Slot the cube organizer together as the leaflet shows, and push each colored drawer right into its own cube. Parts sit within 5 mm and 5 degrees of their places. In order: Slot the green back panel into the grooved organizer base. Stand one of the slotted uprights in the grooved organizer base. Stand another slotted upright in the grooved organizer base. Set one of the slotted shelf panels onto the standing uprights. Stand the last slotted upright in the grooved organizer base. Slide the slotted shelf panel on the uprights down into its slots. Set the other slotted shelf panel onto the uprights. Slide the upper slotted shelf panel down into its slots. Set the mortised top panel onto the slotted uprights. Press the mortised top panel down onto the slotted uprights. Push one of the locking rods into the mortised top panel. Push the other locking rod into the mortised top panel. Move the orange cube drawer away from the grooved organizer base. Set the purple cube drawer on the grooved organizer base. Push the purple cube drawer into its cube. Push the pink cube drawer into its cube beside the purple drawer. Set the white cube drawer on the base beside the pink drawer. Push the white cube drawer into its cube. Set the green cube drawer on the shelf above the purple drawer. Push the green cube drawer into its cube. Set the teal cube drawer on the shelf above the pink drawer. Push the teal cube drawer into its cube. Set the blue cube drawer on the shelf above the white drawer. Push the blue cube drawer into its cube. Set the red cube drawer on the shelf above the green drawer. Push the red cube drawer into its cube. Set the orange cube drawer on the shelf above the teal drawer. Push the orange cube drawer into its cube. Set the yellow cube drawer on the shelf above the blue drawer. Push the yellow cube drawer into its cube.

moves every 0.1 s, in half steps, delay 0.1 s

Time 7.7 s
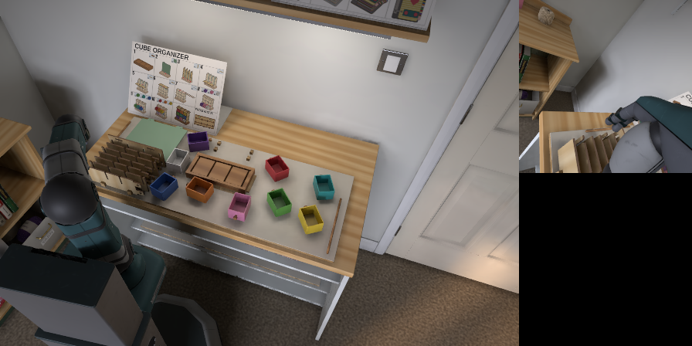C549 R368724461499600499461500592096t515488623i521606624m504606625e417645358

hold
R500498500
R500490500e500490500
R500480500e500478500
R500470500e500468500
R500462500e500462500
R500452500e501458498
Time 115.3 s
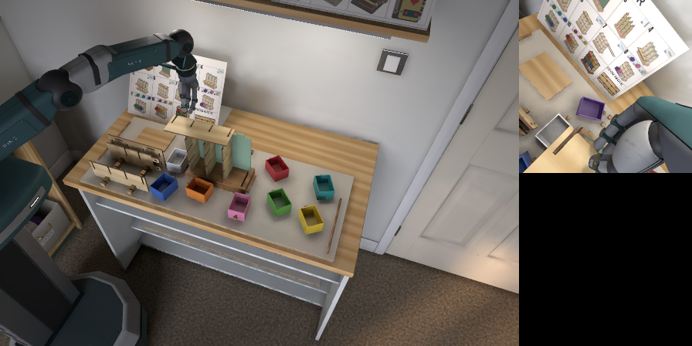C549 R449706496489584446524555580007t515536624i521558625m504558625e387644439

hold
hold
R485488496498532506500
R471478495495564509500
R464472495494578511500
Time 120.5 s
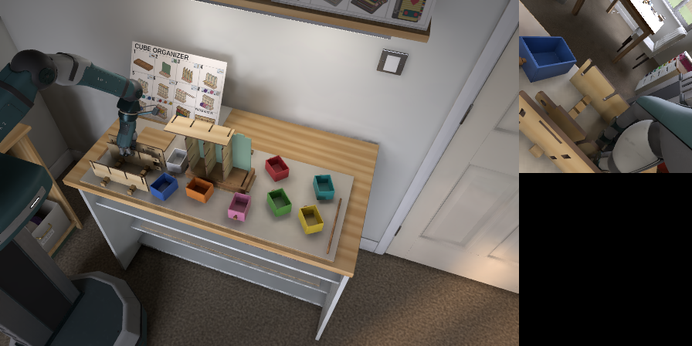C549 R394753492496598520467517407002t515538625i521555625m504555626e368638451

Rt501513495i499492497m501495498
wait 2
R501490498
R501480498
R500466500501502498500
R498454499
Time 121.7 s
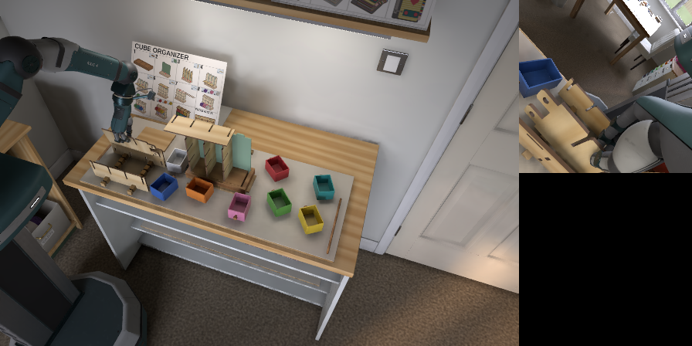C549 R394730491496598521467518407000t515540624i521555625m505555626e364623444

R500480500
hold
R500500500
R502500494503498500500
R518504473522494494500
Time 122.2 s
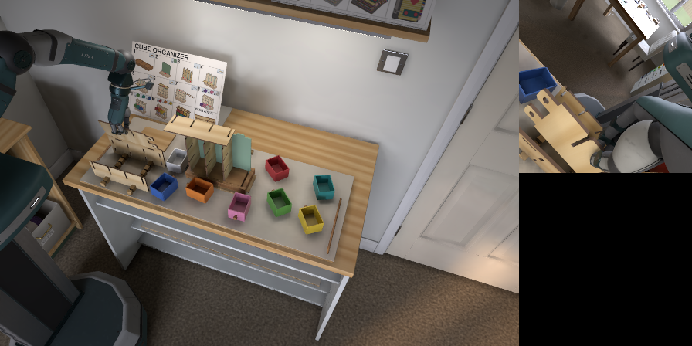C549 R394726492496598520467518407000t515540624i521555625m505555626e364621443

R535508449543486488500
R544506433550482481500
R543506432548482477500
R542508436545480472500
R542510439541480466500
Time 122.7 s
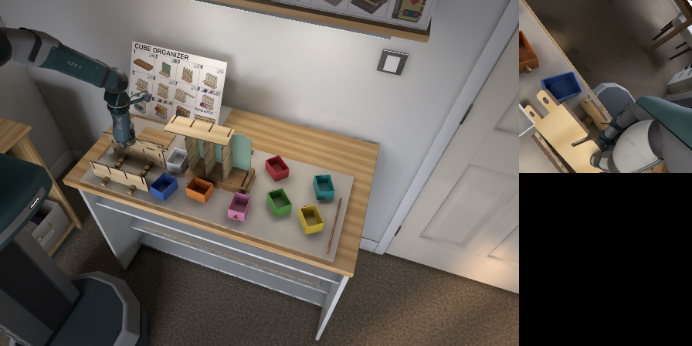C549 R404727479505584554485555418000t515540624i521555625m505555626e362604424

R543510438538482461500
R545510436533482457500
R546512434528482454500
R545510439523486454500
R529506459513492470500
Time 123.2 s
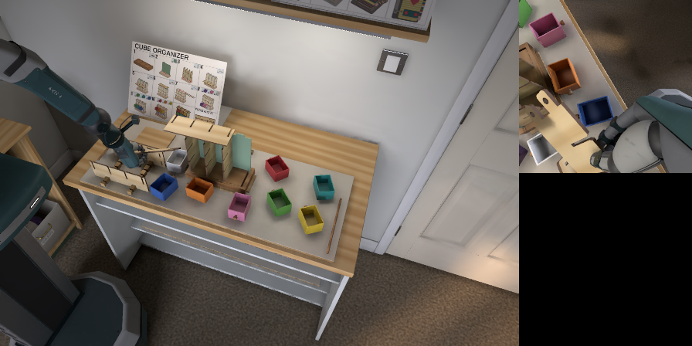C549 R415729464520558579523575438000t515540624i521555625m505555626e365600414

R512502481505498486500
hold
hold
Rt502512496m500494497
hold
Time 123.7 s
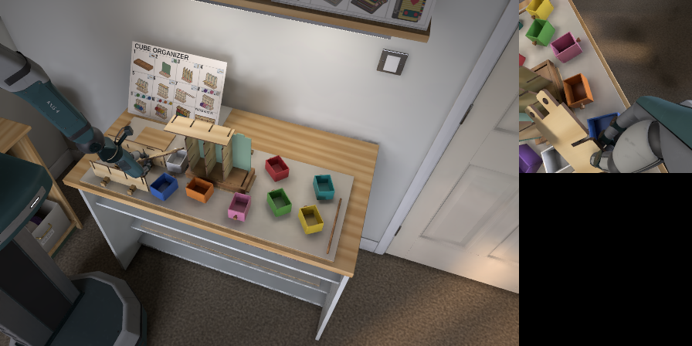C549 R418730461523553582532575442000t515540624i521555625m505555626e366600413

B504500500
B515500500
B530500500
B544500499
R506502499 B554500499
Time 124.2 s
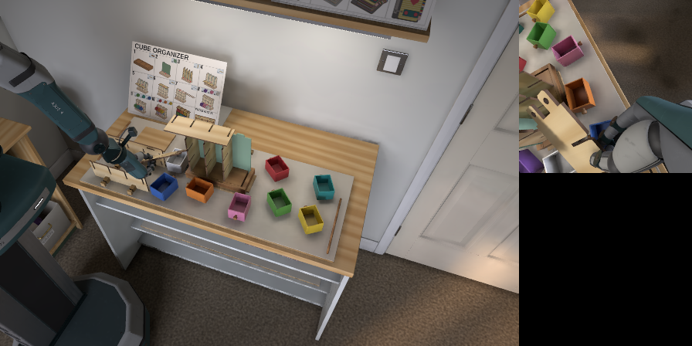C549 R426729458524553582532575442000t515539624i521555625m505554625e377600409

B558500500
B556500500
B550500500
B539500499
B524500500
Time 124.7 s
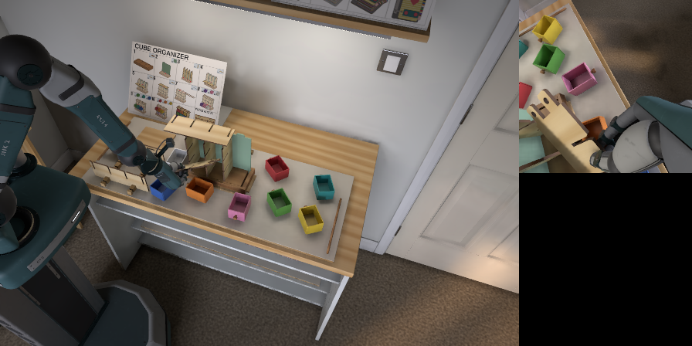C549 R451730449524553582532575442000t516539624i521555625m505554625e399600402

hold
hold
hold
hold
hold
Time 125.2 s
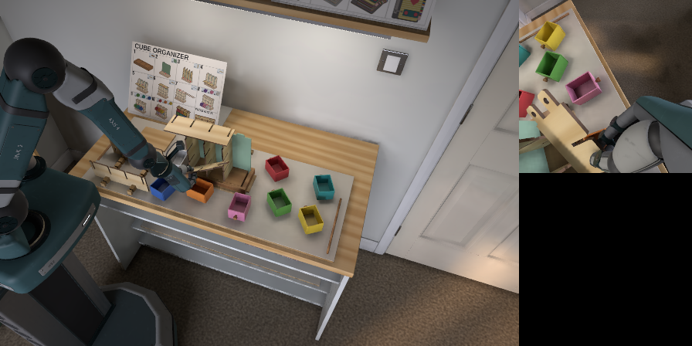C549 R456730447524553582532575442000t516539624i521555625m505554625e405600400

hold
hold
hold
hold
R512490471505498484500
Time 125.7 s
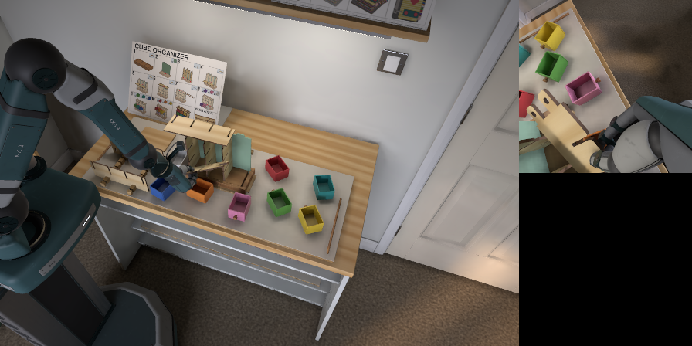C549 R456730447524553582532575442000t516539624i521555625m505554625e405600400

R526482447510496467500
R541484453511490453500
R555492482509484443500
R566500506505482435500
R572504518503482431500
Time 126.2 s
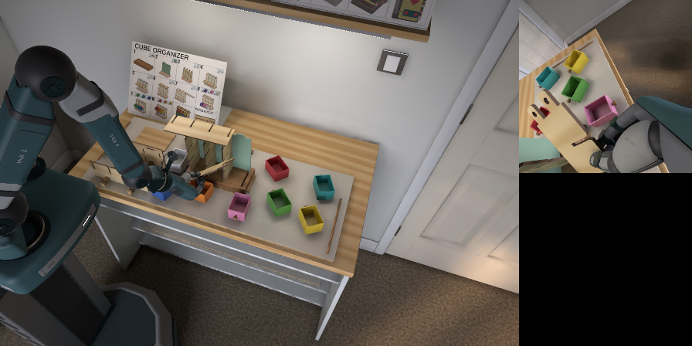C549 R464726439532539586558564450000t516539624i521555625m505554625e411604398

R572506521500484429500
R570508524498488428500
R569516536498490438500
R566526549496492449500
R563534562499492462500
